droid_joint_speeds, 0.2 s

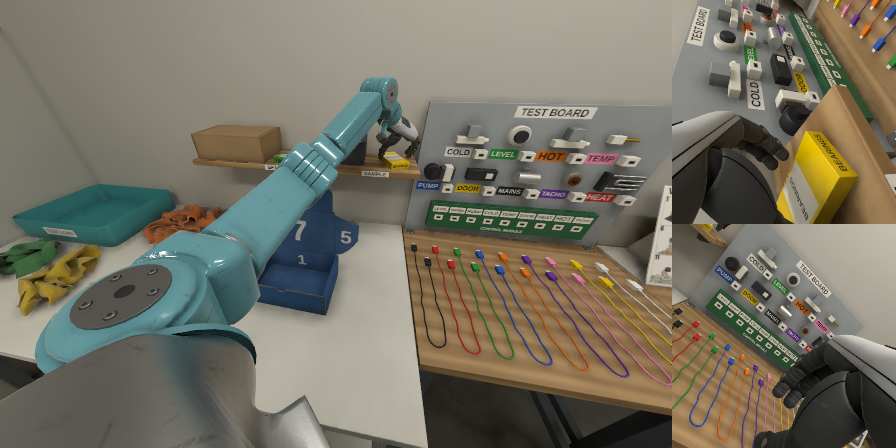R joints 67 40 -35 124 54 -80 28, 524 -126 1088, 29 19 -94, 79 51 35, 36, tips 15 22 124, 21 72 125, 5 72 126. L joints 98 40 -39 40 48 -71 -47, 699 531 1131, 23 48 -85, -91 41 -2, 76, tips 15 -2 124, 22 -92 126, 4 -92 125. Torso joints 268. Base. Head 54 34. Camera 136 72 1342, 49 67 -56, 81 -59 0

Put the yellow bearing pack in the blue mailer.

[0.00, 0.00, 0.00, 0.00, 0.00, 0.00, 0.00, 0.63, 0.000, 0.000, 0.000, 0.000, 0.000, 0.000, 0.000, 0.000, 0.000, -0.21, 0.08, 0.04, 0.20, 0.02, 0.05, 0.09, 0.36, 0.000, -0.051, 0.000, 0.000, 0.039, 0.000, 0.000, 0.039, 0.000, 0.000, 0.000, 0.000, 0.00, 0.00, 0.00]
